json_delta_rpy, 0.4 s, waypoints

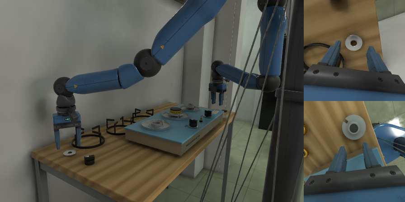R 349 -313 108, -1 -13 -99, -100 7 0, 41. L 494 567 46, 0 0 -100, 30 95 0, 64. Base. Camera -281 885 394, 69 -69 -22, -70 -71 2

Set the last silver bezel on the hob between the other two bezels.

{"right": {"position": {"x": -7.5, "y": -40.7, "z": -27.9}, "rotation": {"roll": -0.6, "pitch": -0.1, "yaw": 5.5}, "grip": 0.57}, "left": {"position": {"x": 0.0, "y": 0.0, "z": 0.1}}}
